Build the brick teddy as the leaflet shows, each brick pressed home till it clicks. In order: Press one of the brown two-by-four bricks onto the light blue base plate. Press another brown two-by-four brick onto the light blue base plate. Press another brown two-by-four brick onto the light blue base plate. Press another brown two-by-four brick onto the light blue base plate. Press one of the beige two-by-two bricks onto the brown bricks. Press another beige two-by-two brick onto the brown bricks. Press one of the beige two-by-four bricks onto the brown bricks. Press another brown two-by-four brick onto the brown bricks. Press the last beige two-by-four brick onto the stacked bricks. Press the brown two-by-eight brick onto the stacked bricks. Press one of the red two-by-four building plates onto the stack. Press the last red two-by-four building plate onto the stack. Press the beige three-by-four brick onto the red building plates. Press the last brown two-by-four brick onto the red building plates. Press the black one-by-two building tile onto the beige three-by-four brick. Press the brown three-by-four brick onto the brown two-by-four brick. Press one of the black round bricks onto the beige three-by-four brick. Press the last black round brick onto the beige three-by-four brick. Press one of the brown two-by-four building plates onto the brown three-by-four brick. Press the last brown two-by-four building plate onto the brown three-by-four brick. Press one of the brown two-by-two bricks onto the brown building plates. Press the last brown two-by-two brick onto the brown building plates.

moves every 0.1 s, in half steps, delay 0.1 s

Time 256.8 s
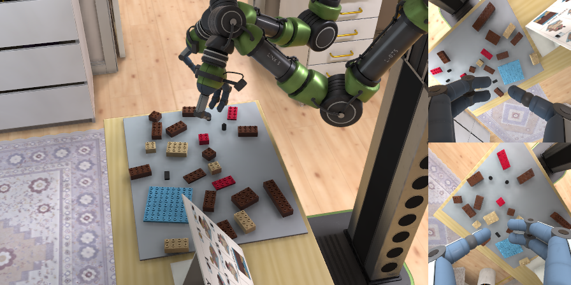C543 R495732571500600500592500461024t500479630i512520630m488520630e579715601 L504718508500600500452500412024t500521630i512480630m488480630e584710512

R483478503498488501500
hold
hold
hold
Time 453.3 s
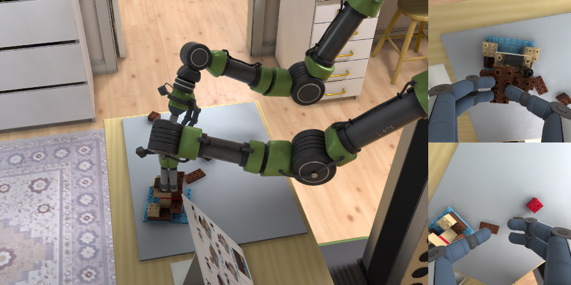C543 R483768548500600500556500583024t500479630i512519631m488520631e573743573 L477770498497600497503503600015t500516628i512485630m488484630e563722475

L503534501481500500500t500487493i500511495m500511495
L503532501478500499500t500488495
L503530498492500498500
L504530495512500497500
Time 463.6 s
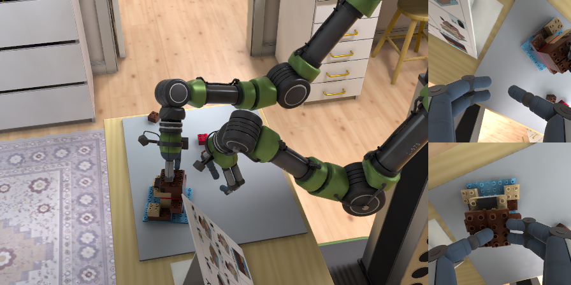C543 R477770506499600501506500600018t500482628i512518631m488518631e557732556 L510753482500600499437501578024t500521630i512480631m488480631e594743469

R503514501510500501500
R503524501516500500500
R503532501522500498500
R503540501527500498500
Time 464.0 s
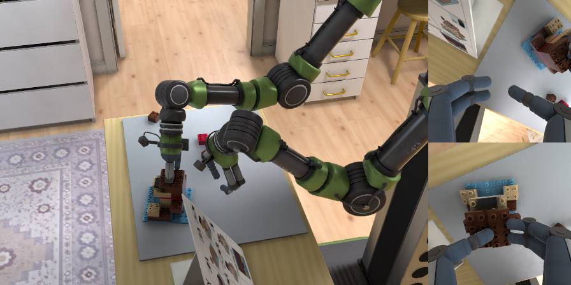C543 R477770506498600506506494600018t500484626i512519632m488519631e557731554 L511753482500600499437501578024t500521630i512480631m488480631e594743469

R503540501533500496500
R502540503537500496500
R502538503530500496500
R504538507517500497500
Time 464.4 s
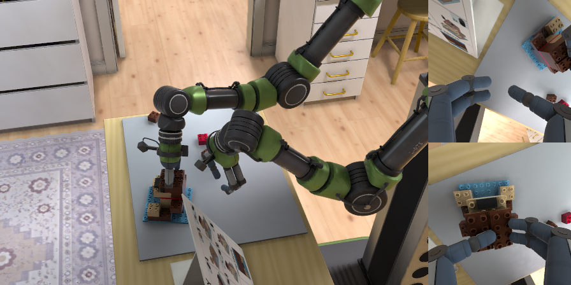C543 R477770505498598522506478597018t500487622i512522633m488522632e554727549 L511753482500600499437501578024t500521630i512480631m488480631e594743469

R503536510498500497500
R503534512483500499500 L497500502
R504526514478500499500t500504503i500485494m500486495
R504516514478498499500
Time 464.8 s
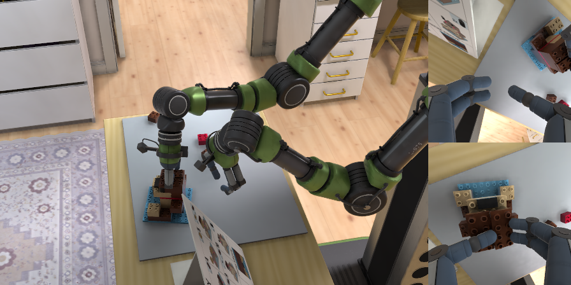C543 R477770505498599515506485599018t500487623i512522632m488522631e555728551 L511753482500600499437501578024t500521630i512480631m488480631e594743469

R503510512478498499500
R503504510478500499500
R503504510484500500500t500508498i500487494m500488495
Rt500510496
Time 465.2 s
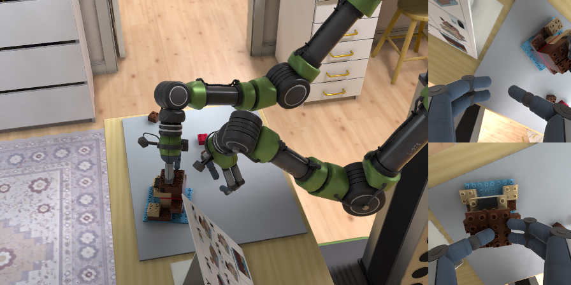C543 R477770506498600503506497600018t500483627i512518632m488519631e557731555 L510753482500600499437501578024t500521630i512480631m488480631e594743469

hold
Rt500512493
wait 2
R502504503t500506497i500494498m500495498
R502502503t500500501i500499500m500499500
R502498503t500498500i500502500m500502500
R502494503
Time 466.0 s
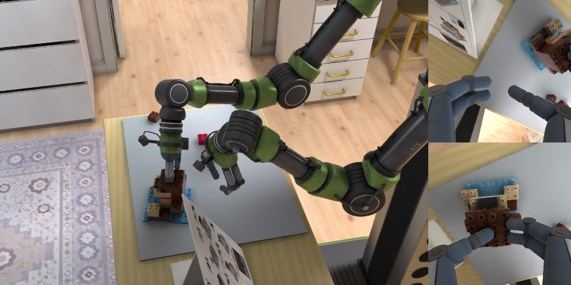C543 R477770506498600502506498600018t500483628i512518632m488518631e558732556 L510753482500600499437501578024t500521630i512480631m488480631e594743469

R502486503
R504478502i500502500
R502478503503500498500t500499501
R504486507508500498500t500498501i500500499
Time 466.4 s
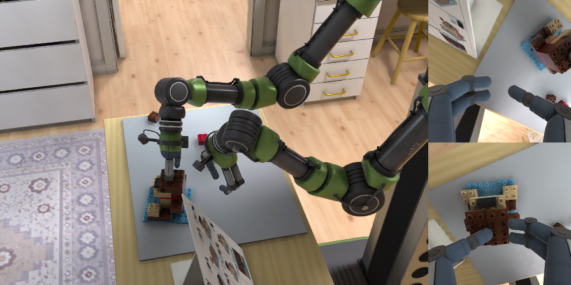C543 R477768506498600502506498600022t500481628i512520632m488520631e557731556 L510753482500600499437501578024t500521630i512480631m488480631e594743469

R502494508512500497500
R502498511512500497500t500499501
R502502508511500498500
R501504506
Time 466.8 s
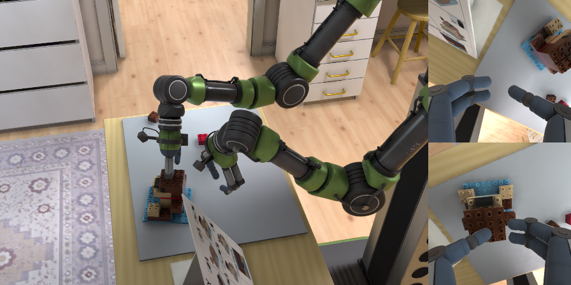C543 R477766508500600508506492600024t500479629i512520631m488520631e556730554 L510753482500600499437501578024t500521630i512480631m488480631e594743469

R502506503
R502508503
R503520501
R503528501
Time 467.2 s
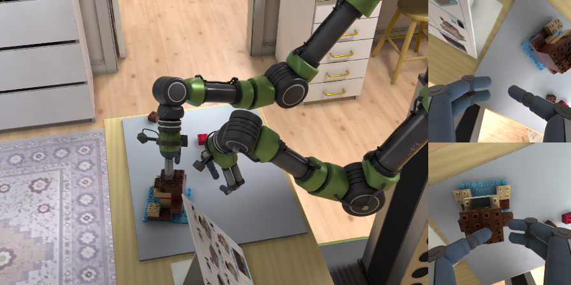C543 R477768508500599510506490599024t500479629i512520631m488520631e556730554 L510753482500600499437501578024t500521630i512480631m488480631e594743469

R503526501t500499501
R504520502
R503504505t500496504
R504486507
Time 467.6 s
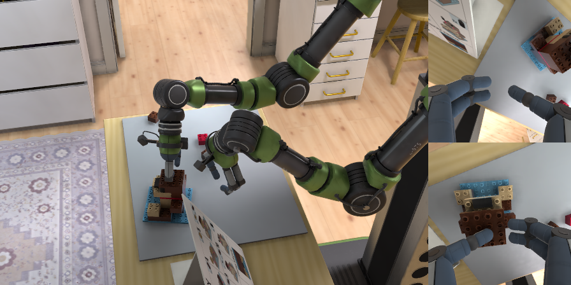C543 R477769508499600509506491599021t500482627i512520631m488520631e556730554 L511753482500600499437501578024t500521630i512480631m488480631e594743469

R504474507t500495505
R503468505t500496503
R503472501t500499500
Rt500501499
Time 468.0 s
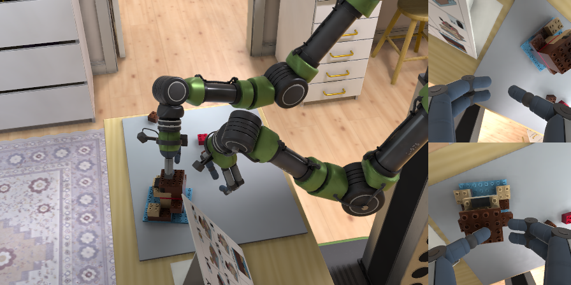C543 R477766509500600510506490599026t500477631i512520631m488520631e556730554 L510753482500600499437501578024t500521630i512480631m488480631e594743469

hold
Rt500501499
Rt500501499
hold
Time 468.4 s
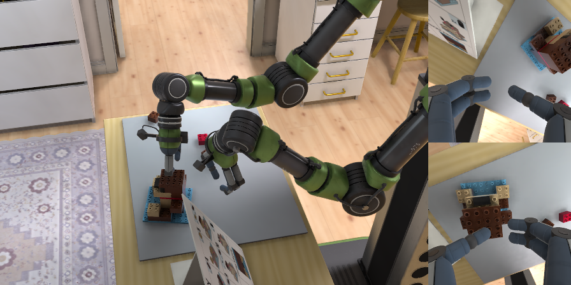C543 R478764508500599510506490599025t500479630i512520631m488520631e555730554 L510753482500600499437501578024t500521630i512480631m488480631e594743469

hold
R503502510
R504504519
R503508524
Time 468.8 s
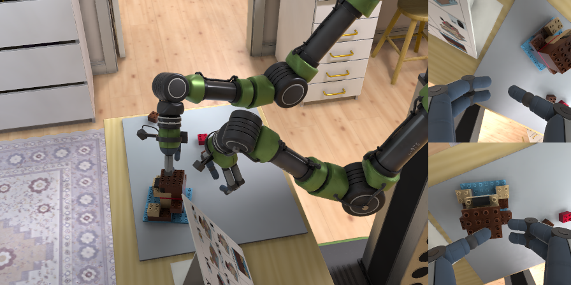C543 R478765509500599510506490599024t500479629i512520631m488520631e556730555 L510753482500600499437501578024t500521630i512480631m488480631e594743469

R504510521
R502512515
R502512508
R502510503
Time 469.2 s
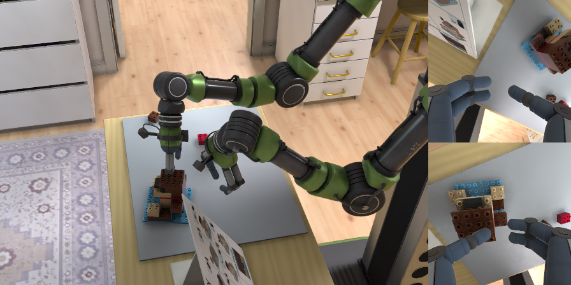C543 R478767512500600510506490599024t500479629i512520631m488520631e557731556 L510753482500600499437501578024t500521630i512480631m488480631e594743469

R503510501
R503520501
R503528501
R503528501
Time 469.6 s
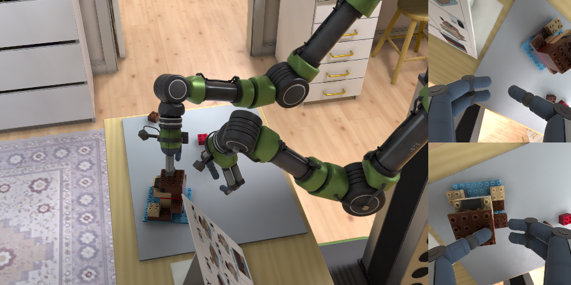C543 R478769512500600509506491599022t500481628i512520631m488520631e557731556 L511753482500600499437501578024t500521630i512480631m488480631e594743469

R502522503501500497500t500498502
R503504505
R502484508t500495505
R503472505t500495506
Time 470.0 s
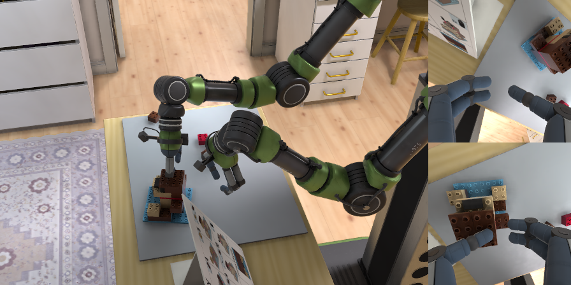C543 R478769512501600509506491599022t500481628i512520631m488520631e556731556 L510753482500600499437501578024t500521630i512480631m488480631e594743469

R502466503t500495505
R504472500t500499501
Rt500501498
Rt500502498
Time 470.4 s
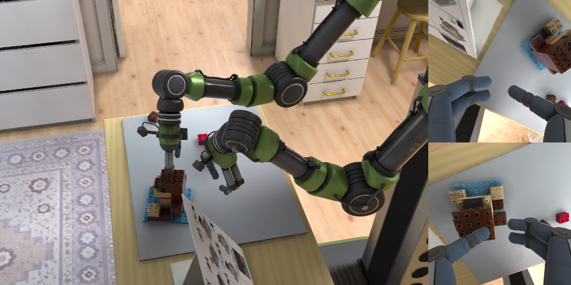C543 R478764512501600510506490599026t500478631i512520631m488520631e556731556 L510753482500600499437501578024t500521630i512480631m488480631e594743469

hold
R501498502
hold
R500500512500502500500 L501502509
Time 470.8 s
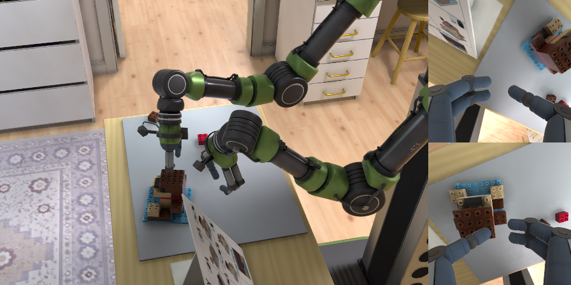C543 R478764512501600510506490599024t500479630i512520631m488520631e556730556 L510753482500600499437501578024t500521630i512480631m488480631e594743469

R495502526500504500500 L498506524
R488506554498508501500 L496516551500498500500
R481512584497512502500 L492526580500496500500
R475516609497516502500 L490536604500496500500
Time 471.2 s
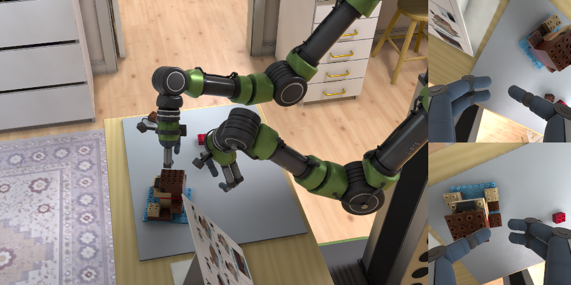C543 R476765519501600509509491599024t500479630i512520631m488520631e556732559 L509756489501600499437501577024t500521630i512480631m488480631e595743471

R471518623497518502500 L487542618501494502500
R470520628497518502500 L487544625501494502500
R469522631496518500500 L487546625501494502500
R468522632496520500500 L487546625501494502500
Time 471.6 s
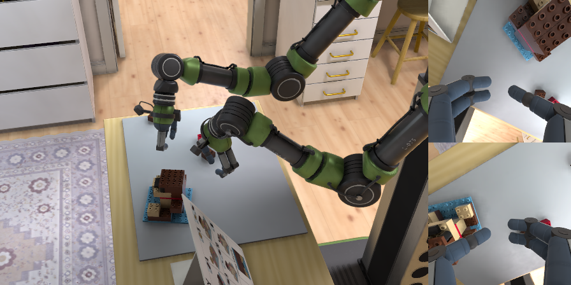C543 R470769540501600506520494598024t500479630i512520631m488520631e556733568 L507763509501600499434501575024t500521630i512480631m488480631e595743478

R468522632497520502500 L487548625
R469522631497520502500 L488548624501494502500
R469524631497518502500 L488550624
R469524631497518502500 L489552621501494502500
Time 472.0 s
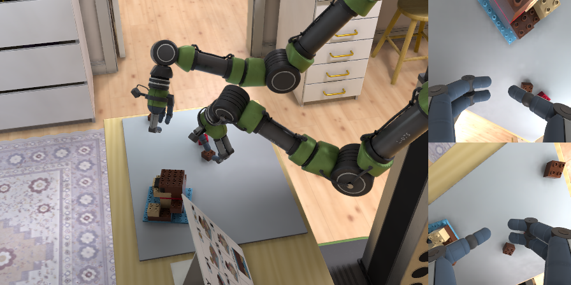C543 R465773562501600504531496595024t500479630i512520631m488520631e555733577 L504771530501600499432501573024t500521630i512480631m488480631e592741485

R468526629497520502500 L489556617
R470530628497520502500 L490556604501496502500
R470532624497518502500 L492556584501496502500
R474534612498516501500 L495550557
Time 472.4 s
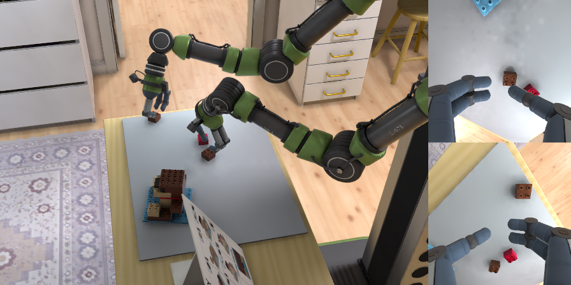C543 R459778584501600501541499591024t500479630i512520631m488520631e551730587 L502781548501600499430501571024t500521630i512480631m488480631e589737493

R479538592498514501500 L499544529
R487538567499510503500 L502532511
R494538536
R501530513
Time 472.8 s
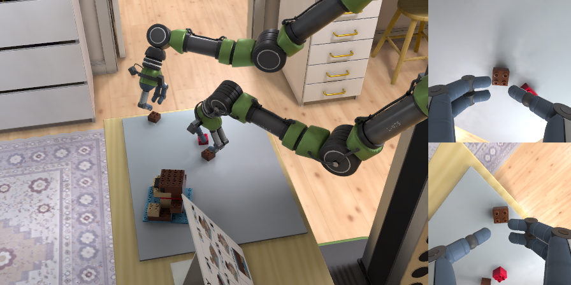C543 R456785596500600500547500588024t500479630i512520631m488520631e548727592 L502787552500600499429501571024t500521630i512480631m488480631e588737495

hold
hold
R502500499
hold
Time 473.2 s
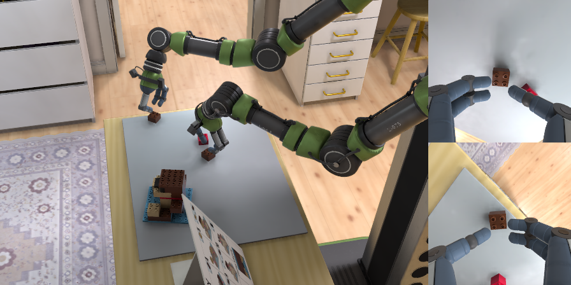C543 R456787597500600500547500588024t500479630i512520631m488520631e549727593 L502787552500600500429500571024t500521630i512480631m488480631e588737495

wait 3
R502496496 L502498496
hold
R502496496
hold
hold
